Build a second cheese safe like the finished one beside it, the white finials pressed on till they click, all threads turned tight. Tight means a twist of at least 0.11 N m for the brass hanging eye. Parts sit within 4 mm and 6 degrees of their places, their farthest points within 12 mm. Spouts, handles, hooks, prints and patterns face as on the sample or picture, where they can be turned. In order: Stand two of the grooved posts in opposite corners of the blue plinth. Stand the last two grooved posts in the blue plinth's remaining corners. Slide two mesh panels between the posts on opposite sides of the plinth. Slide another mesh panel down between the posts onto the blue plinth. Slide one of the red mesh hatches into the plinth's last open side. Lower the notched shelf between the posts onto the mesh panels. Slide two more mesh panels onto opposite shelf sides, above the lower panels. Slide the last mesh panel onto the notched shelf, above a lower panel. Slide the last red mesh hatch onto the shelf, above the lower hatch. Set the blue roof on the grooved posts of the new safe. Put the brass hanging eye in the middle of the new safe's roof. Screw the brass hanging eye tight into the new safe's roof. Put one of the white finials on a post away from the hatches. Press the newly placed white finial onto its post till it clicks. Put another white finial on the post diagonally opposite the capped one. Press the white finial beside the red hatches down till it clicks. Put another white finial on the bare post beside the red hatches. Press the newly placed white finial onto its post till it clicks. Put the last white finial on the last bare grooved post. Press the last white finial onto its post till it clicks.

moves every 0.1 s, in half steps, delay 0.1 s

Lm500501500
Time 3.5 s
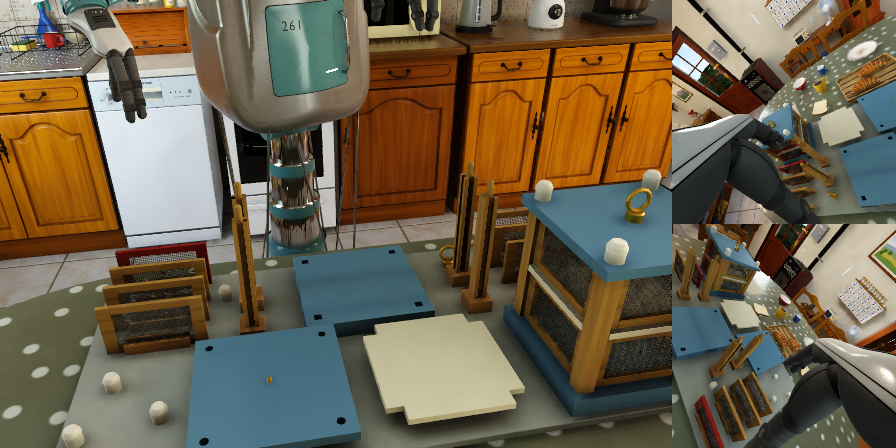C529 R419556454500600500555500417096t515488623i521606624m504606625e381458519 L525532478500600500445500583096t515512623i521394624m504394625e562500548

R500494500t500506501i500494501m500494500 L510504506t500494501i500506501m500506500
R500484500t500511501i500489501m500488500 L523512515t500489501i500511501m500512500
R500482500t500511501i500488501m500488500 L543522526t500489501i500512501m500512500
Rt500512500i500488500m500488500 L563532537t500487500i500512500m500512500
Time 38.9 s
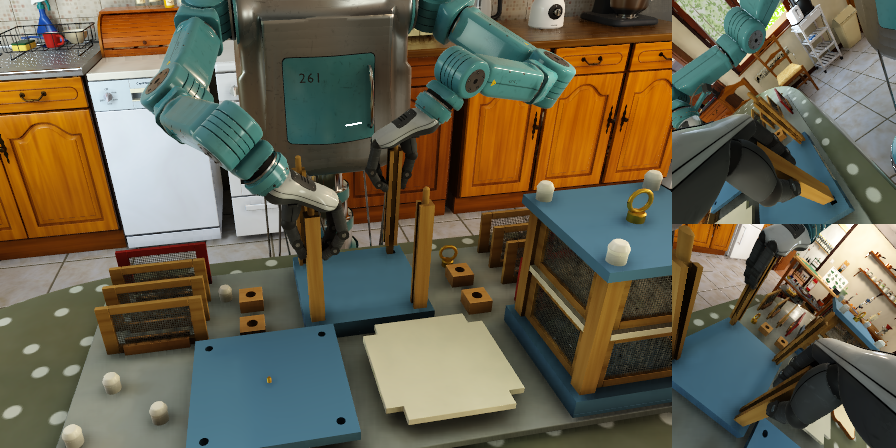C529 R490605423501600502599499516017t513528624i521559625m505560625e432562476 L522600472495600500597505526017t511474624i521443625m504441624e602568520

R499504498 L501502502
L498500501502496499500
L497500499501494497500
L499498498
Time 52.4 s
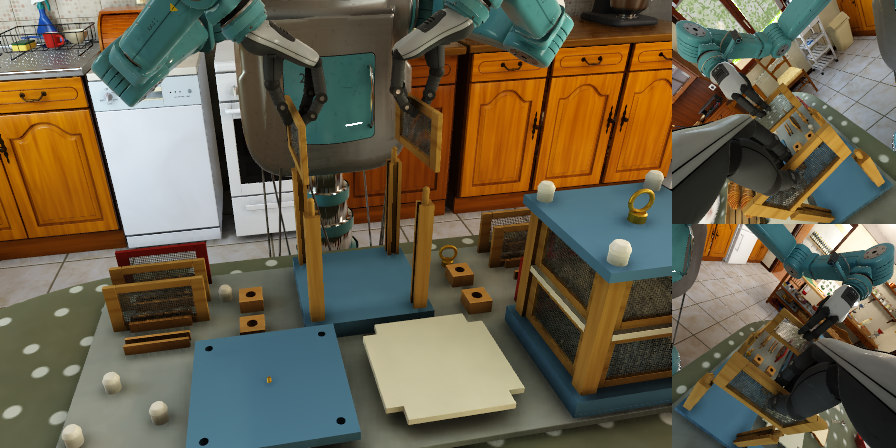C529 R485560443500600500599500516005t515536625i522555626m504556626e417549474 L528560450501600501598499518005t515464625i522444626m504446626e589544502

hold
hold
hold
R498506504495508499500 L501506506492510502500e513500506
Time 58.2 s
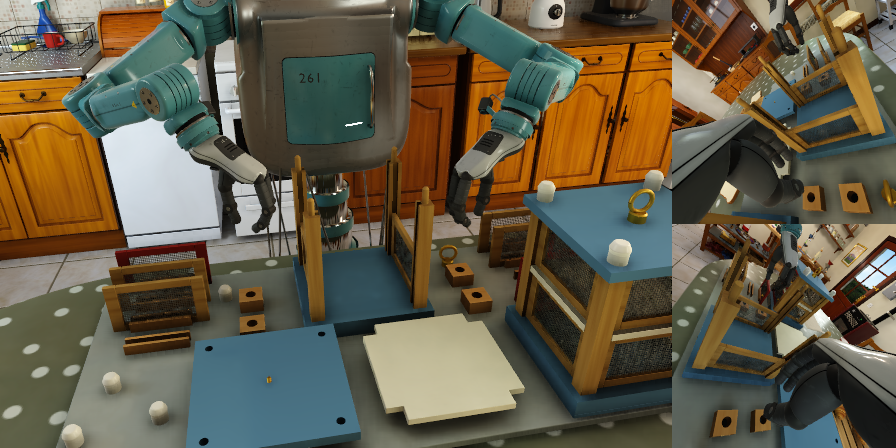C529 R458600437500600500585500447028t515525625i522568625m504569625e385568497 L558604447499600499568501573029t515475624i521432626m504431625e610566528

R411520478500570500500 L589514489502424499500
R409526479500570500500 L593518489502424499500
R406532479500570500500 L595520488500428500500
R412540480500560500500 L595526488500436500500e510498517
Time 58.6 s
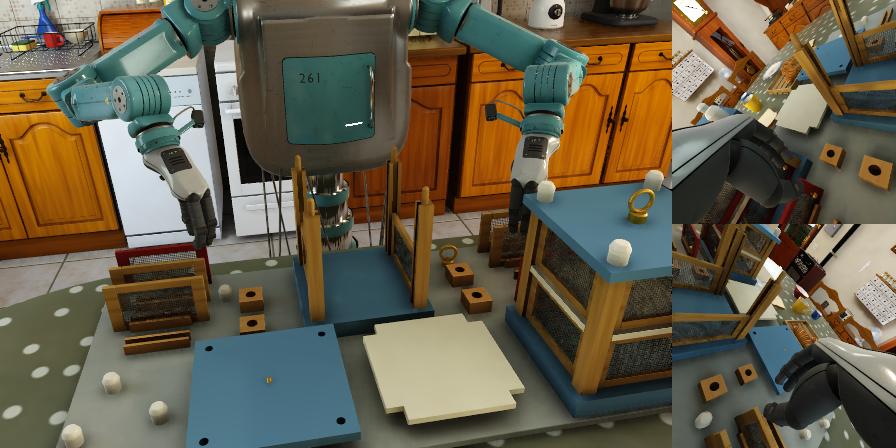C529 R441604433500600500553500415028t515525625i522568625m504569625e378566504 L575607445499600500526500597029t515475624i521432626m504431625e613566533

R423544483500550500500 L587528490502446499500
R449542488500532500500 L560528492502464499500
R474536495500518500500 L530526496500482500500
R492520498 L511514498499494498500
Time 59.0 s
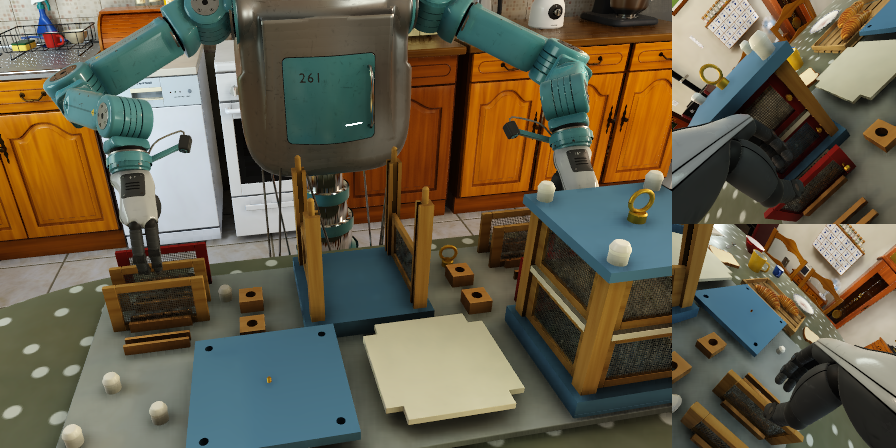C529 R425612429501600500519500402028t515525625i522568625m504569625e374567510 L593613443499600500487500599029t515475624i521432626m504431625e615566536

hold
hold
R500518500499500503500t500504500i500498500m500497500
R500536500t500506500i500496500m500495500
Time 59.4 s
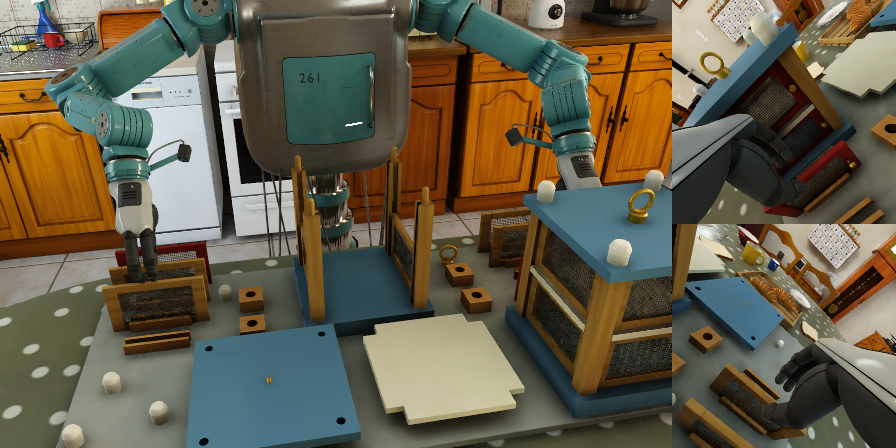C529 R424615429501600500516500401028t515525625i522568625m504569625e374568510 L594615443500600500484500599029t515475624i521432626m504431625e614567536

R500542500501498502500t500506500m500495500
R500538500500498500500t500506500i500496500m500494500
R500528500t500505500i500496500m500494500
R500516500t500505500i500496500m500494500
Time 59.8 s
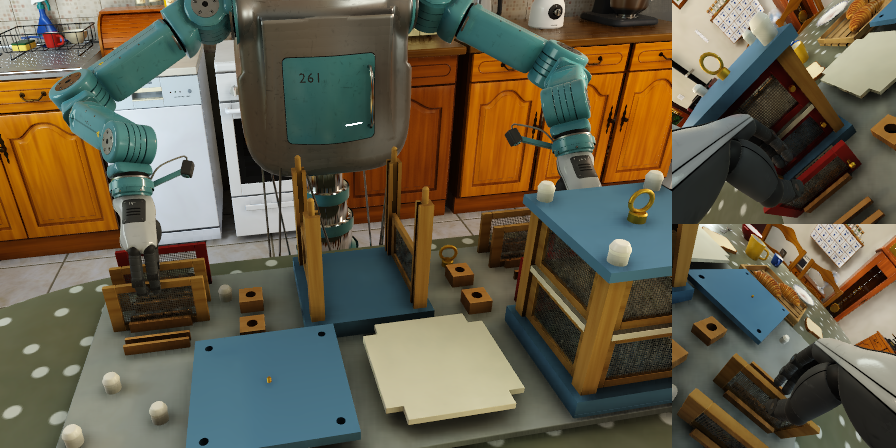C529 R424623429500600500517500401017t515531625i522564625m504563626e376571511 L594615443500600500484500599029t515475624i521432626m504431625e614567536

R500508500t500506500i500496500m500494500
Rt500506500i500495500m500494500
Rt500506499i500495500m500494499
Rt500500499i500495500m500499499
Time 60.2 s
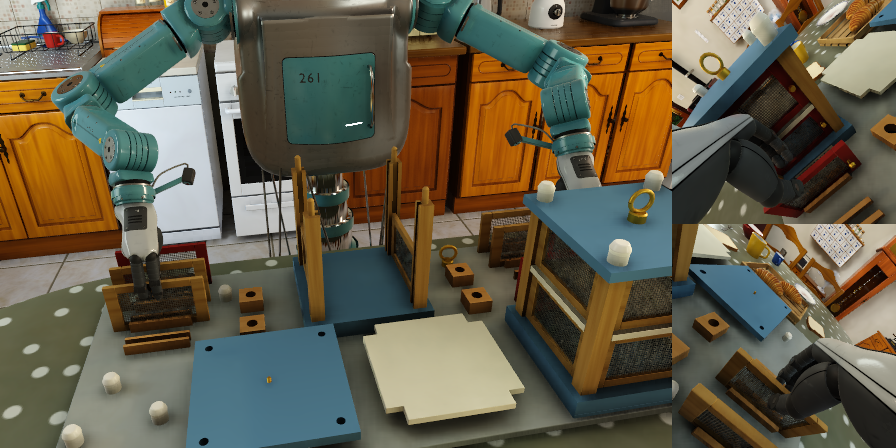C529 R424625429500600500517500401007t516537625i522559625m504557626e376572511 L594615443500600500484500599029t515475624i521432626m504431625e614567536

Ri500495500
R500500500t500507498i499499499m500497498
Rm500497499
R500496500
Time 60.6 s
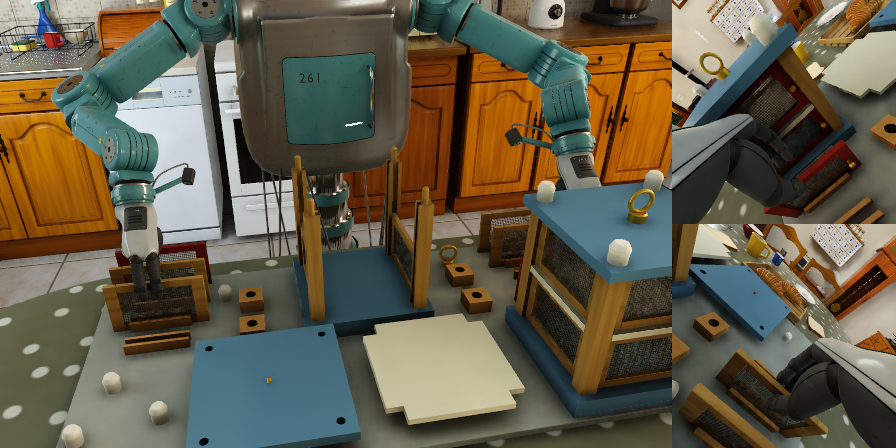C529 R424625429500600500517500401005t515536625i521556626m504556625e376572511 L594615443500600500484500599029t515475624i521432626m504431625e614567536

R500478500
R503456501
R512430500
R525414499
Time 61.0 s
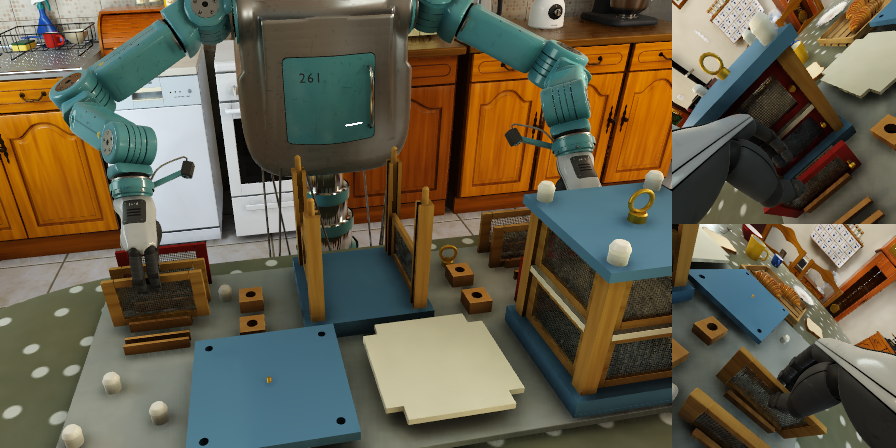C529 R424620429500600500517500401004t515538625i521558625m504557626e375570511 L594615443500600500484500599029t515475624i521432626m504431625e614567536

R543408498
R559412498
R570416496e538492445
R574422496
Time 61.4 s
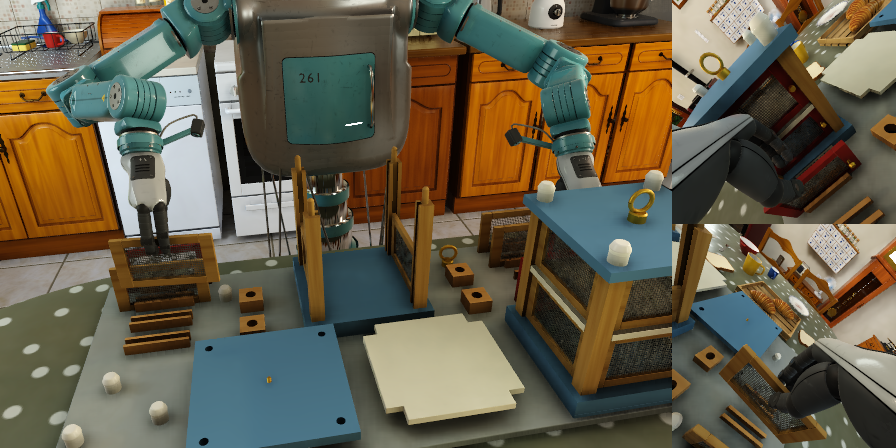C529 R433602429500600500517500401004t515538625i521558625m504556626e378567505 L594615443500600500484500599029t515475624i521432626m504431625e614567536

R580426497
R584428497
R586432496
R586436496
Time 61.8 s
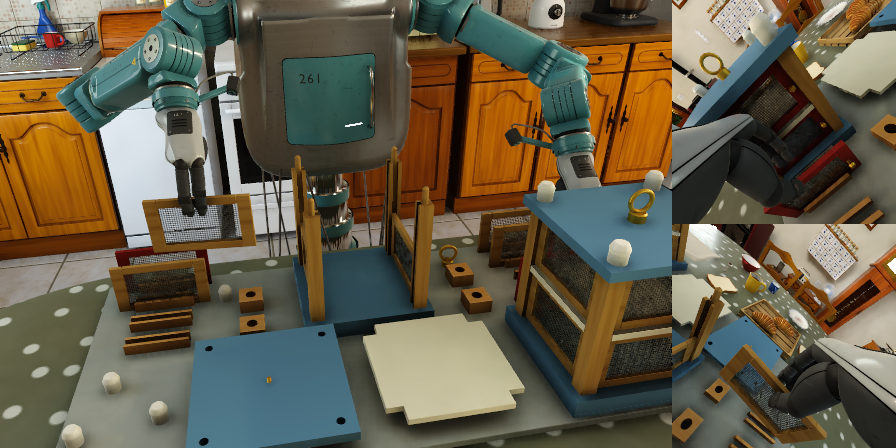C529 R450586428500600500516500401004t515538625i521558625m504556626e390565491 L594614443500600500484500599029t515475624i521432626m504431625e614567536

R589440497
R591442497
R593444496
R596446497
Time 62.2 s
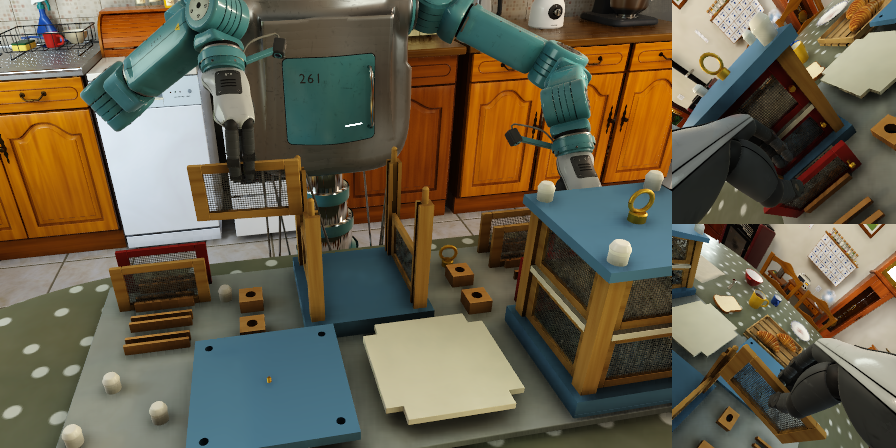C529 R471571427500600500516500401004t515538625i521558625m504556626e412558478 L594615443500600500484500599029t515475624i521432626m504431625e614567536

R596450497
R597454496t499505499i500497499
R600460497e586450484
R601468498e576438490
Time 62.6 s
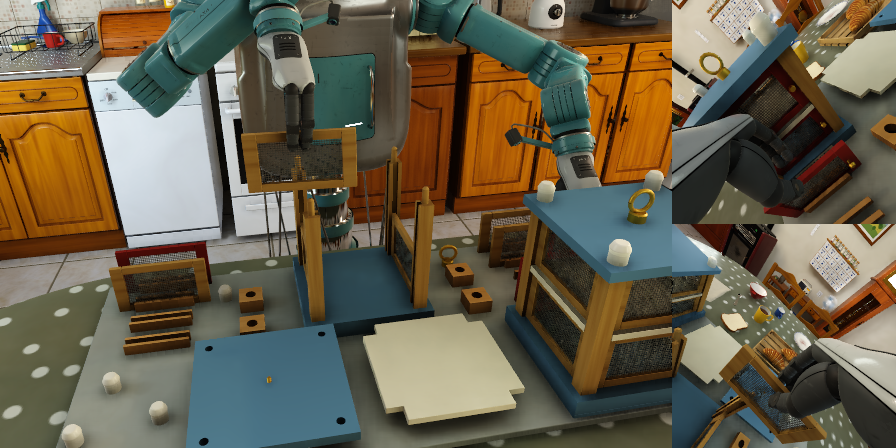C529 R492561427500600500516500401004t515538625i521558625m504556626e432549472 L594615443500600500484500599029t515475624i521432626m504431625e614567536

R587482498e558440496
R568498497e539452500
R543514498e519472501
R521522499e503494501
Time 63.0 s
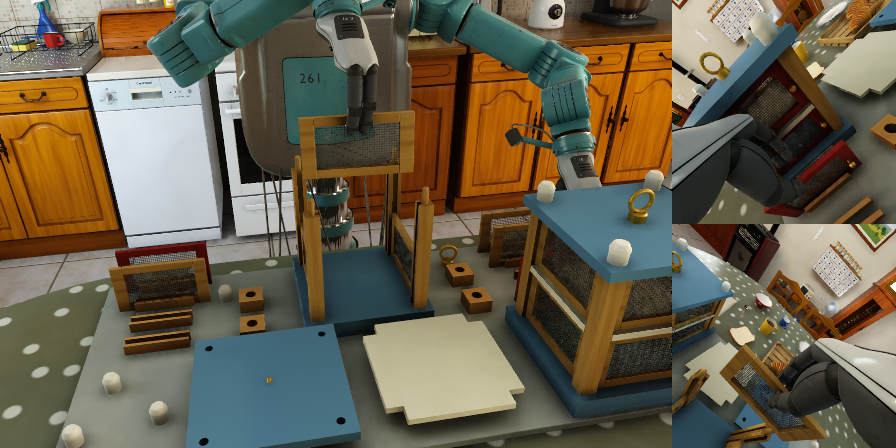C529 R509558426499600500516500401004t515538625i521558625m504556626e442539472 L594615443500600500484500599029t515475624i521432626m504431625e614567536

R506516499e500506500 L500500500
hold
hold
R500500500
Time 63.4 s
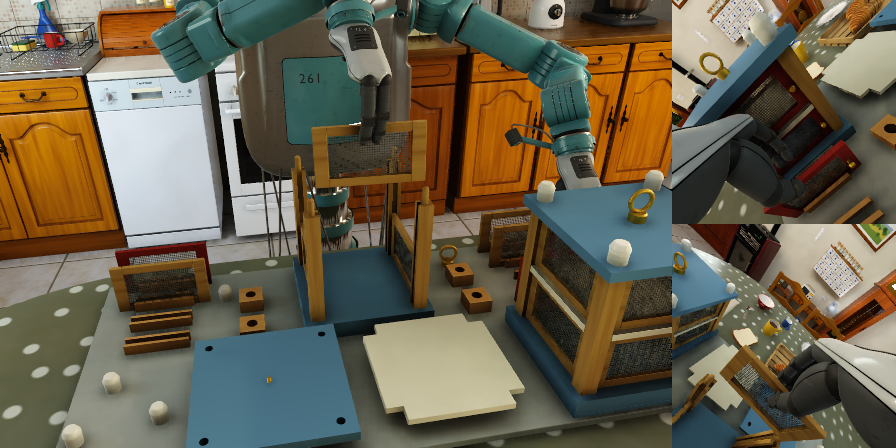C529 R511561426500600500517500401004t515538625i521558625m504556626e442539472 L594615443500600500484500599029t515475624i521432626m504431625e614567536

R500502500499498503500
R507506500500488512500
R512510500502482520500
R510514501502486515500
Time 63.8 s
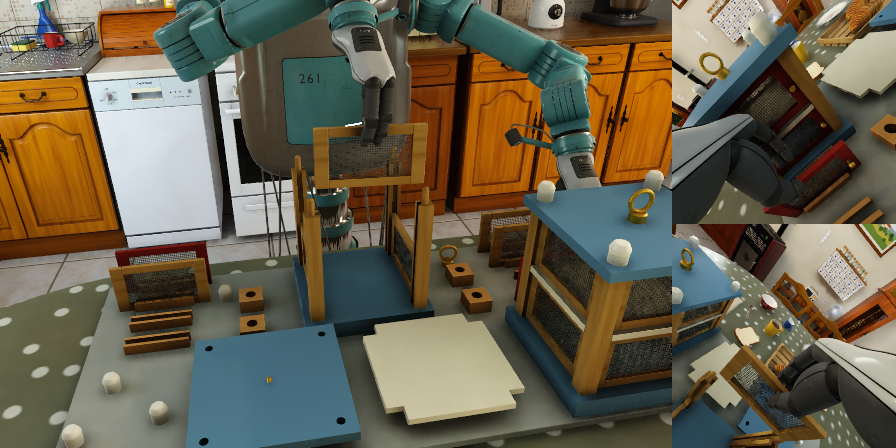C529 R511561426494600500522501402004t515538625i521558625m504556626e443539472 L594615443500600500484500599029t515475624i521432626m504431625e614567536

R504516500
R502516499
R503512501
R501508502500500496500
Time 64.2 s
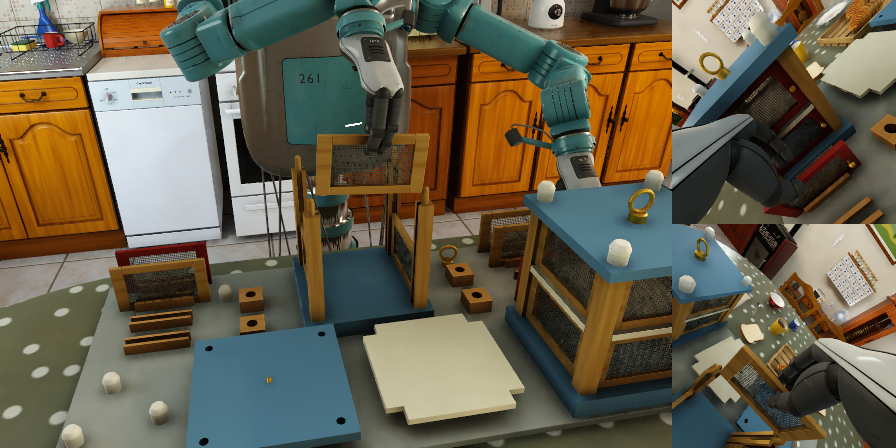C529 R512565426490599500526503403004t515538625i521558625m504556626e445539473 L594615443500600500484500599029t515475624i521432626m504431625e614567536

R496510500500500493500
R489518497501500490500
R489526497502500492500
R493518500501500495500
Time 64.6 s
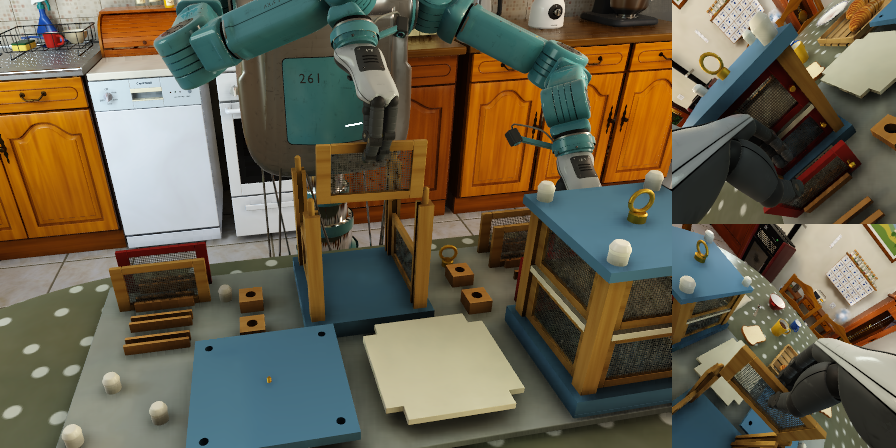C529 R511569426496600501526502403004t515538625i521558625m504556626e441543472 L594615443500600500484500599029t515475624i521432626m504431625e614567536

hold
hold
hold
R500502500
R500504500
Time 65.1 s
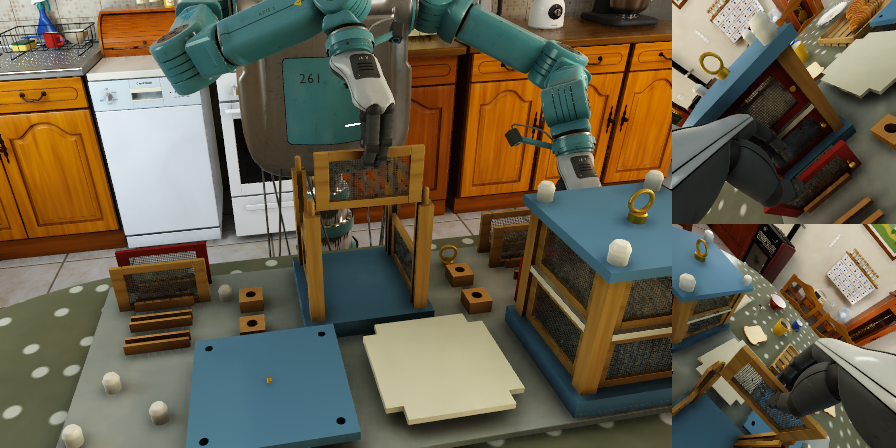C529 R511570426497600501526502403004t515538625i521558625m504556626e440544472 L594615443500600500484500599029t515475624i521432626m504431625e614567536

R500506500
R500508500
R500514500
R500516500
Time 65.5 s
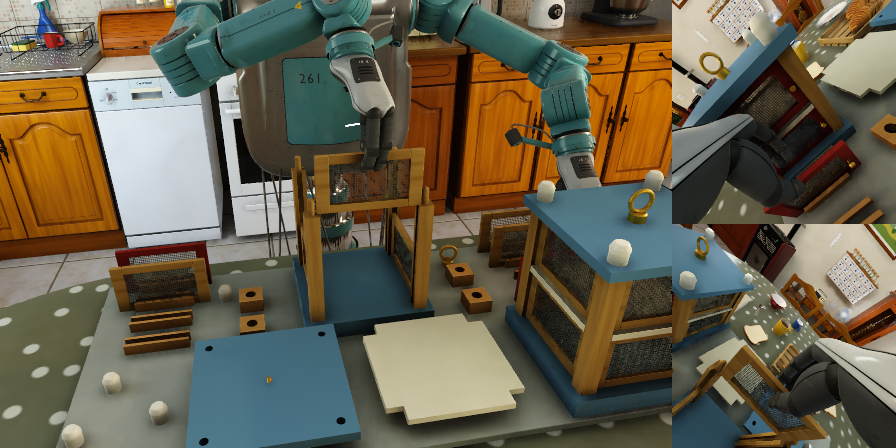C529 R511572426496600501526502403004t515538625i521558625m504556626e440545472 L594615443500600500484500599029t515475624i521432626m504431625e614567536

R500510500
hold
hold
R499518498
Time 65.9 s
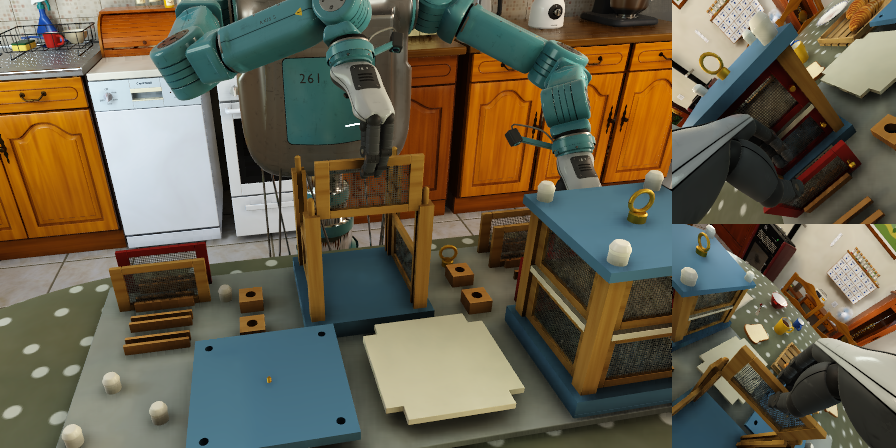C529 R511573426496600501526502403004t515538625i521558625m504556626e440546472 L594615443500600500484500599029t515475624i521432626m504431625e614567536

R499540498502502499500
R500560500
R500570500e491532505
R500580500e491536508
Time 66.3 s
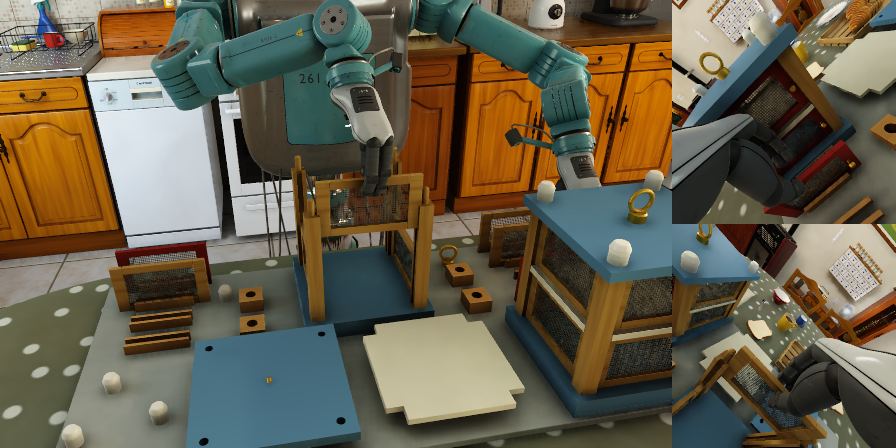C529 R511584426497600502525503403004t515538625i521558625m504556626e439552473 L594615443500600500484500599029t515475624i521432626m504431625e614567536

R500586500e493540509
R500590500
R500592500
R498588501
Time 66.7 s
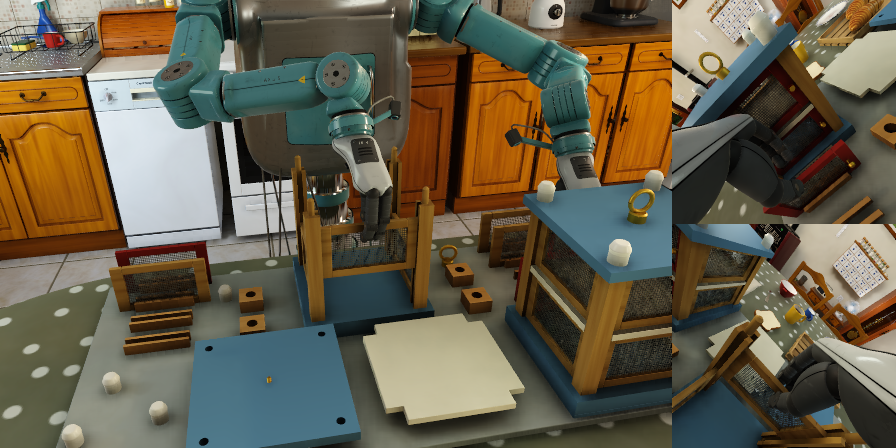C529 R511601426497600502525503403004t515538625i521558625m504556626e438559475 L594615443500600500484500599029t515475624i521432626m504431625e614567536

R499578503
R500560500
R502540499
R500518500
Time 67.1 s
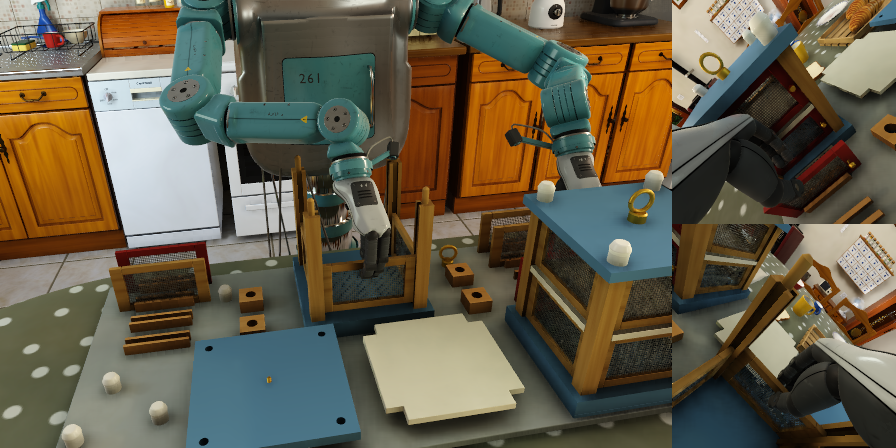C529 R510616426497600502525503403004t515538625i521558625m504556626e438567478 L594615443500600500484500599029t515475624i521432626m504431625e614567536

hold
hold
R500500500
Rt499504499i500498500m500498500 L500504500t500498500i500504500m500503500
Rt500501500i500499500m500499500 L500518500t500496500i500506500m500505500
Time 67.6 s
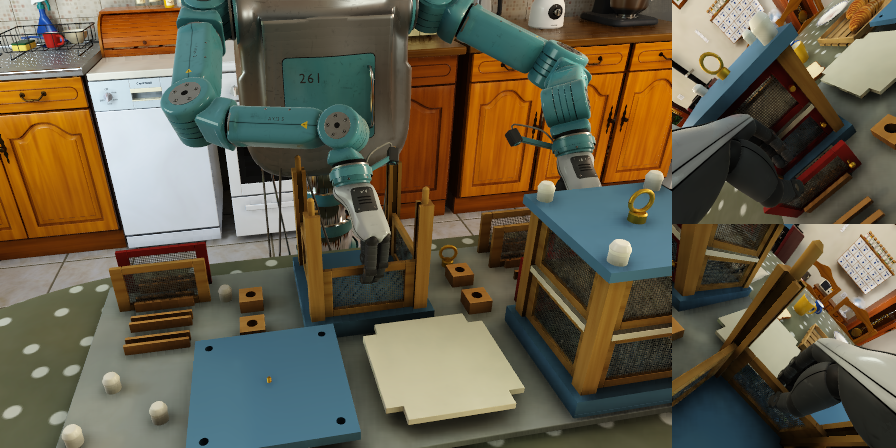C529 R510617426497600502525503403004t515538625i521558625m504556626e438568478 L594615443500600500484500599029t515475624i521432626m504431625e614567536

R500498500t500499500i500501500m500501500 L500534500t500496500i500507500m500505500
R500496500t500499500 L500540500t500496501i500507500m500505500
R500492500t500498500i500502500m500502500 L500538500t500496501i500507500m500505500
R500482500t500498500i500503500m500503500 L500528500t500496500i500507499m500505500
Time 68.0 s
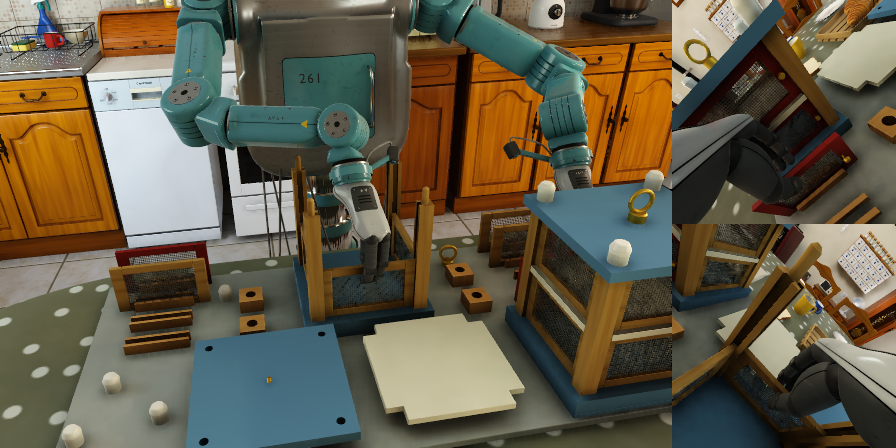C529 R510617426497600502525503403007t515536625i521559625m503557626e438568478 L594621443500600500484500599017t515471625i521440626m504438625e613569536

R500472500t500493500i500506500m500506500 L500516500t500494500i500507500m500505500
R500460500t500489499i500511500m500510499e498476489 Lt500493500i500506500m500506500
R500450500503504501500t500486499i500515500m500514499 Lt500494500i500505500m500505500
R501440502508524502500t500484499i500518500m501516499 Lt500499500i500502499m500506500
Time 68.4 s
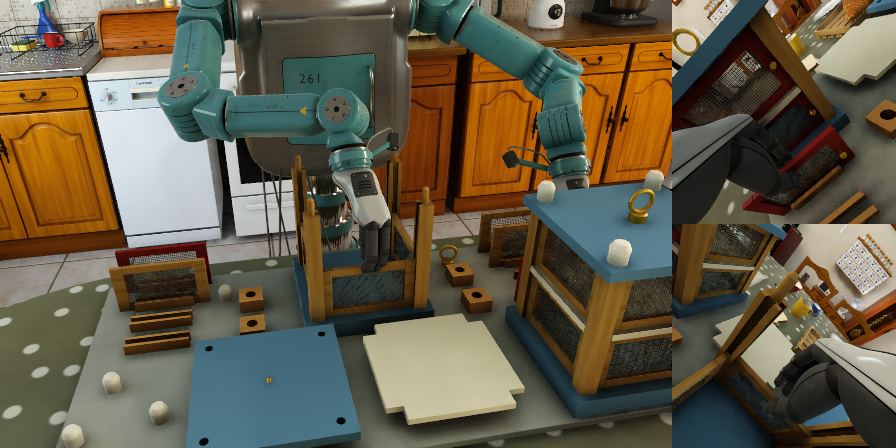C529 R510608426497600502524503403027t515526625i521569625m503567625e438564476 L594624443500600500484500599006t515466625i521446627m504445626e613571536

R499436503514546501500t500483500i500519500m501518500 Lt500495498i500506498m500501499
R498438504519562501500t500482500i500518500m501517500 L500502500t500494498
R496442505522568498500i500510500
R496446505523570496500i500503500m500506500
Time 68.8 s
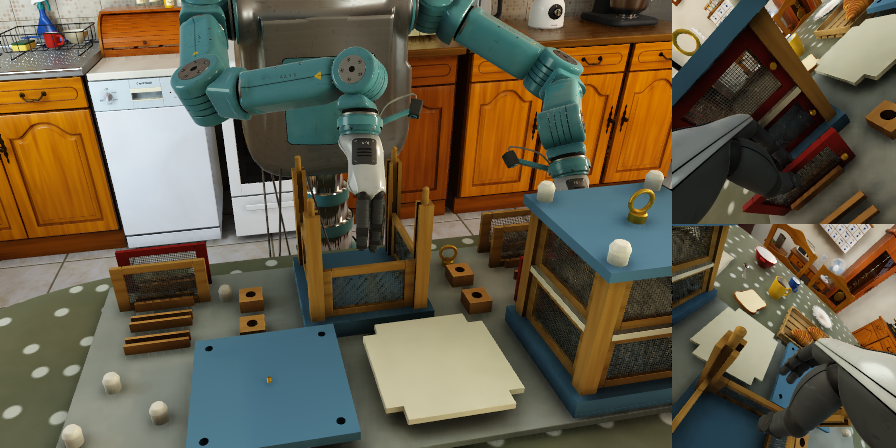C529 R510595427501599516483516403067t515507625i521591626m504587625e448556475 L594624443500600500484500599005t515467625i521449626m504446625e613571536

R497450506521572492500i500498500e544444500 L500498500
R494452506520572491500e527428495 L500480500
R492450507518572487500i500499500e516428495 L499458503
R491450508516572484500e504434495 L492442514
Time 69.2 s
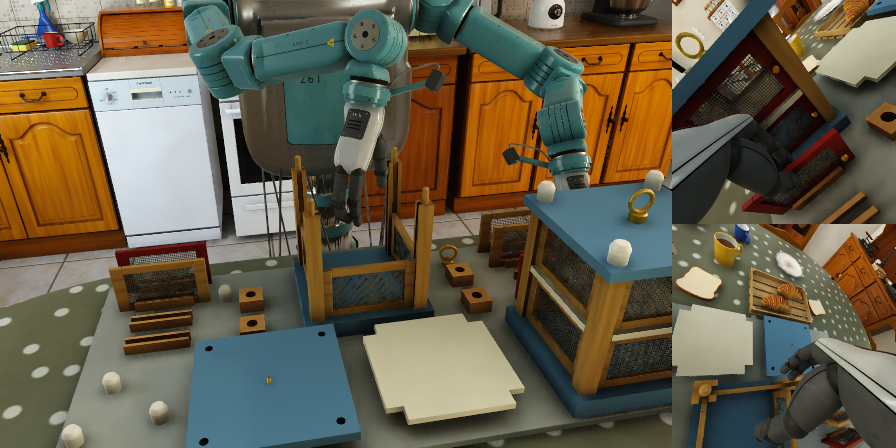C529 R510586429517595525443531424070t515504625i521589626m504589625e454547475 L594622443500600500484500599005t515467625i521449626m504446625e613570536

R492448510513572483500t500501500e494440497 L483432526
R492444510512572481500e485444497 L467424535
R492442510509568481500e473450497 L453416539t503492498i500501499m500502499
R493446511506554483500e470458497 L443414538
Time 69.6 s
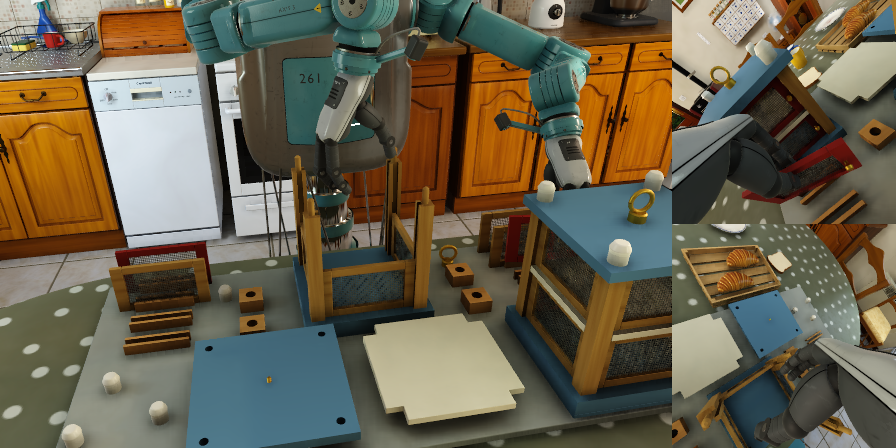C529 R509574430542589518418546465070t515504625i521589626m504589625e453534474 L589607449500600499484501599005t514467625i521450626m504445625e616565539

R494458510503538489500e478468499 L436416538
R499476505501520495500 L432418535
L429422533
L424424528
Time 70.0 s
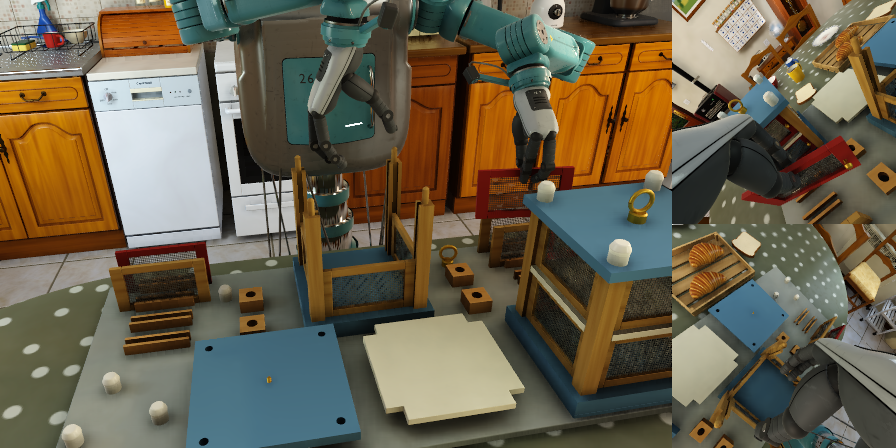C529 R509566432552585508416553486070t515504625i521589626m504589625e449527474 L575589457500600499484501599005t514467625i521450626m504445625e617561537

R500500500 L421426528e475476445
L421428528
R500500500500500500500 L419430529503500501500e464462435
L416434526e464440435
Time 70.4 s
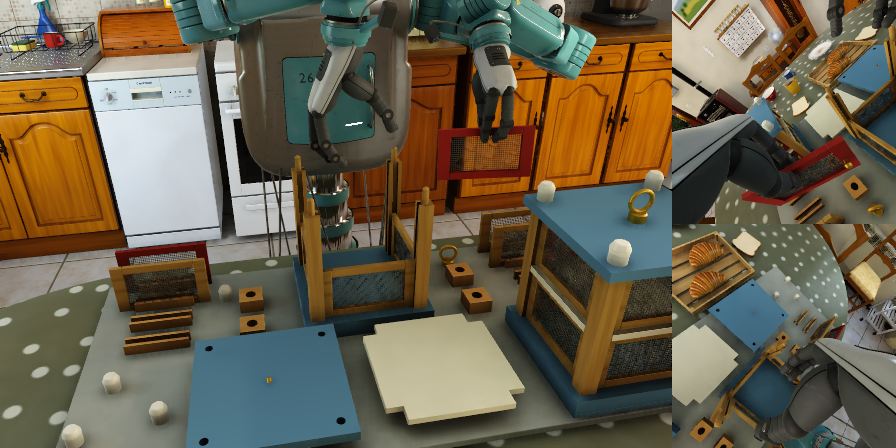C529 R509566432552585509416553486070t515504625i521589626m504589625e449527474 L559574463500600499484501599005t514467625i521450626m504445625e612556525

L414436523e462418439
L412438524e456406445
L409440523e450402451
L408444521e441396458
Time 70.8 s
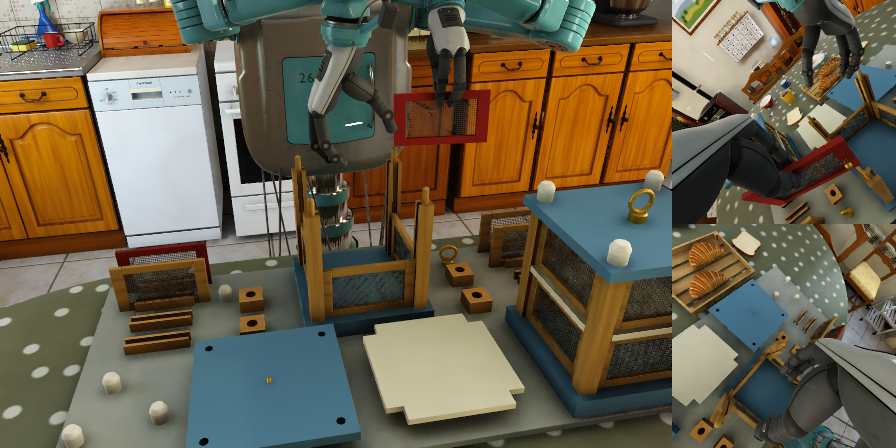C529 R509566432552585509416553486070t515504625i521589626m504589625e449527474 L538558469500600500484500599005t514467625i521450626m504445625e600535510

L404448519e434396467
Re502500499 L400456515e425400475
L399468510e421406484
L411486503e427428490
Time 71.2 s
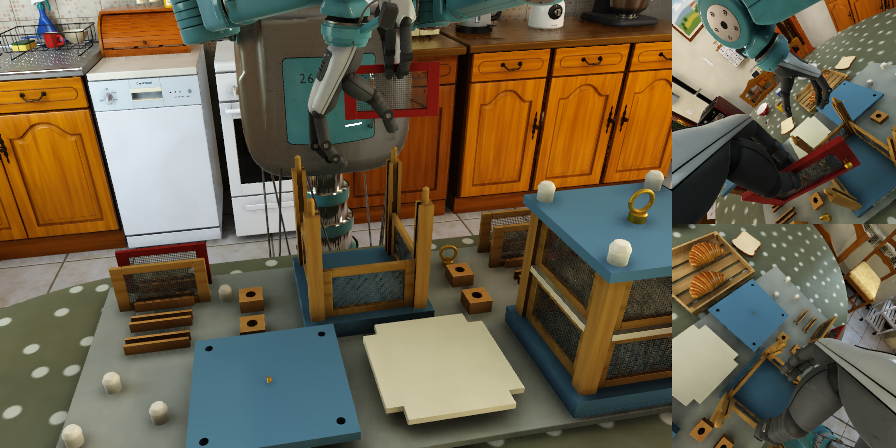C529 R509566432552585509416553486070t515504625i521589626m504589625e449527474 L519550472500600500484500599005t514467625i521450626m504445625e589519504

L426506497
L446530488
L464546482
L482550481
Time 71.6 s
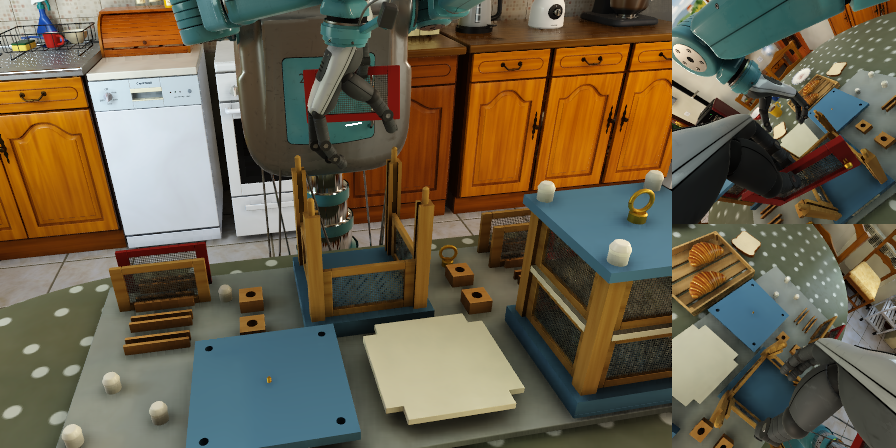C529 R509566432552585509416553486070t515504625i521589626m504589625e449527474 L505553470500600501484499599005t514467625i521450626m504445625e575510501

L493544483
L499526491
hold
hold
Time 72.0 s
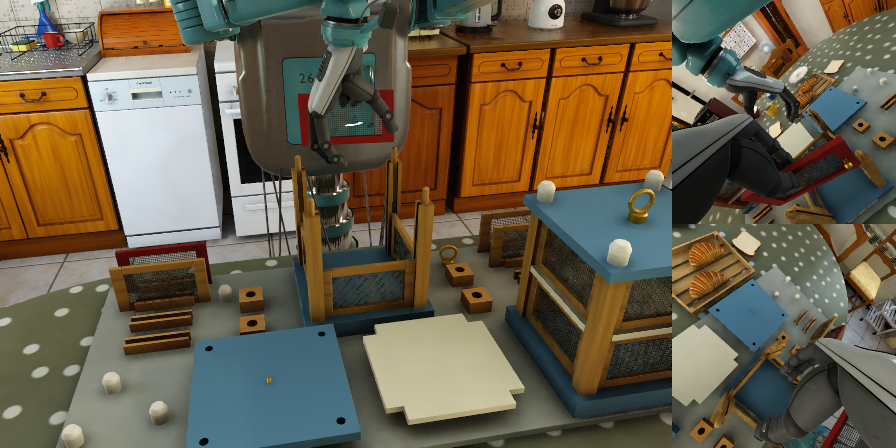C529 R509566432552585509416553486070t515504625i521589626m504589625e449527474 L503561468500600500484500599005t514467625i521450626m504445625e573515498

hold
L498500501497488502500
L499500503495478503500e486490499
L499500503494474501500e483476503
L499500503494478501500e481468507
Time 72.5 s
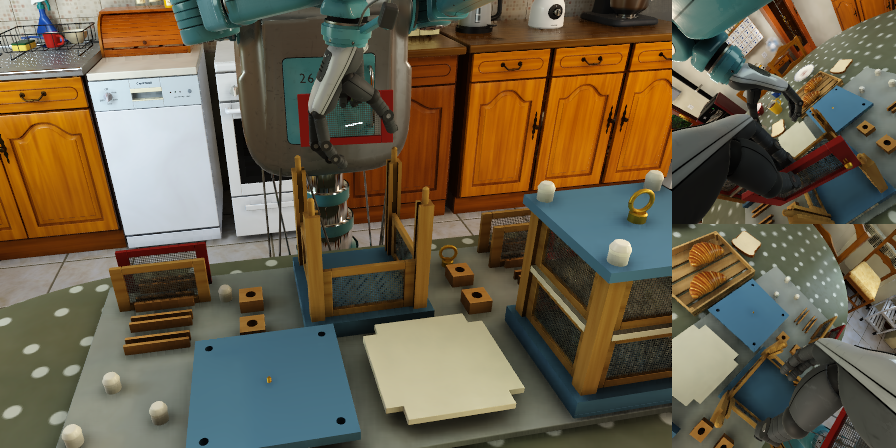C529 R509567432552585509416553486070t515504625i521589626m504589625e449527474 L503561468499600498474502597005t514467625i521450626m504445625e570513498

L501500502497486502500
L501500502498494501500
hold
hold
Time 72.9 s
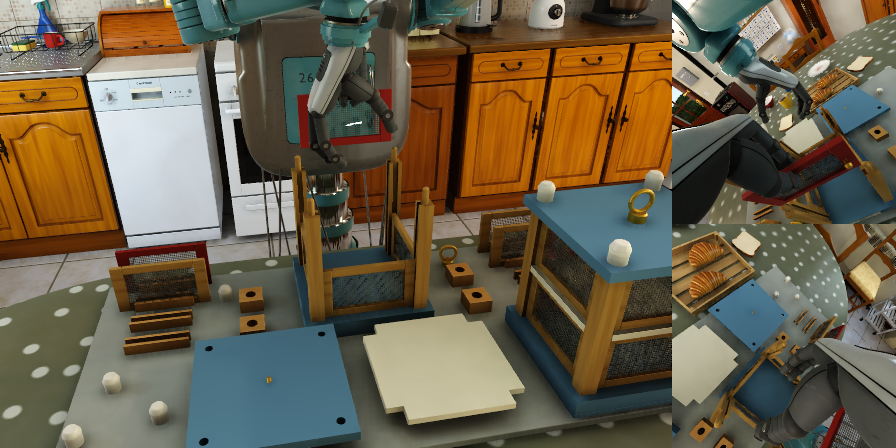C529 R509566432552585509416553486070t515504625i521589626m504589625e449527474 L503561468498600495465504594005t514467625i521450626m504445625e568511499

L505504501500502507500
L510510501499502514500
L510514501
L503516501
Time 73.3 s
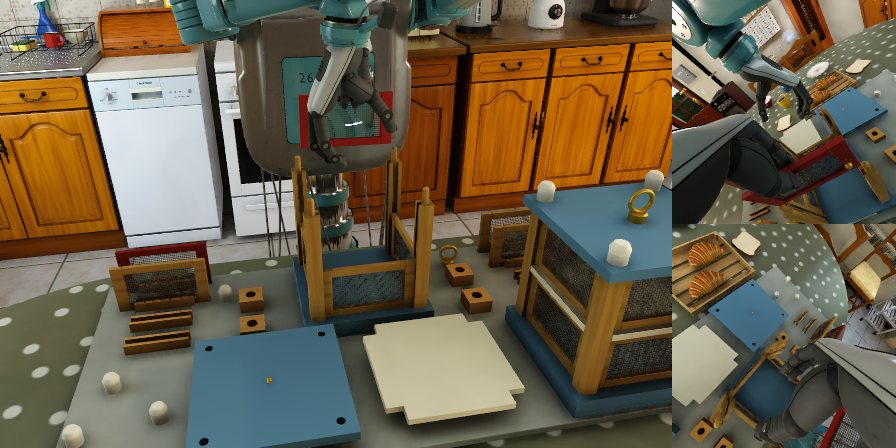C529 R508566432552585509416553486070t515504625i521589626m504589625e449527474 L504562468493600495466503594005t514467625i521450626m504445625e572512499

L500516500498500501500
L503514501
L502510499501500497500
L495510499502500492500
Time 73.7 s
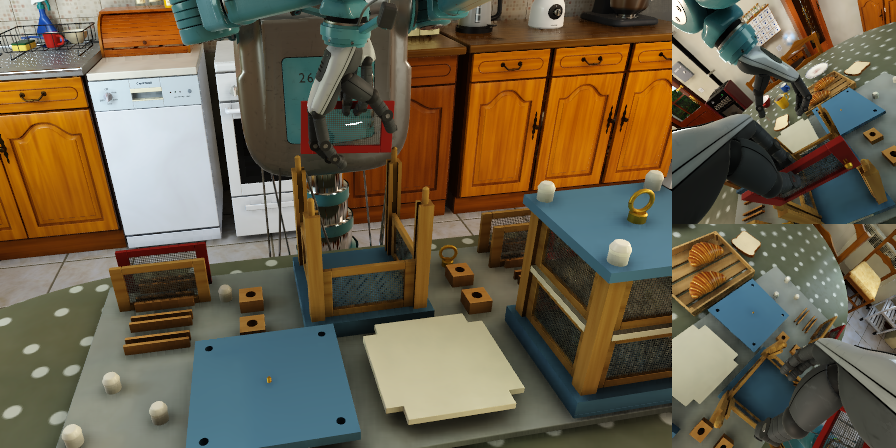C529 R508566432552585509416553486070t515504625i521589626m504589625e449527474 L505565468491599494466503594005t514467625i521450626m504445625e574514499

L490518499501500490500
L490524499502500492500
L495518499501500495500
hold
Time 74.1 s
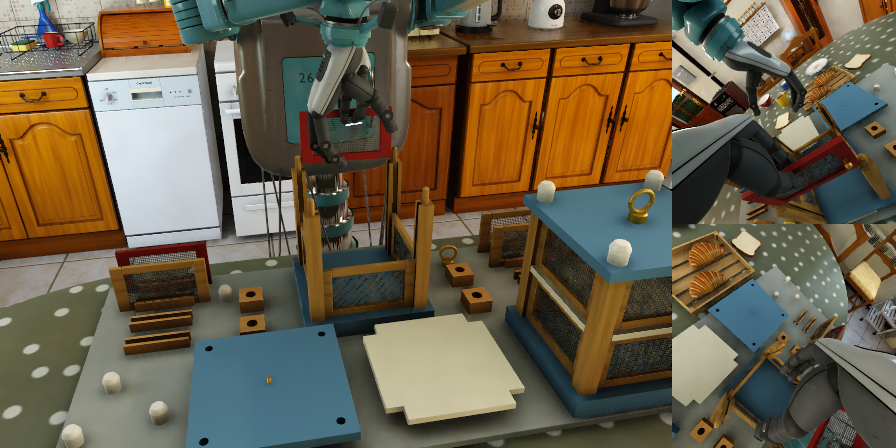C529 R508566432552585509416553486070t515504625i521589626m504589625e449527474 L503568468497600495466503594005t514467625i521450626m504445625e569515498

hold
hold
L499502503
L499504503500498500500
L500506500e494494501
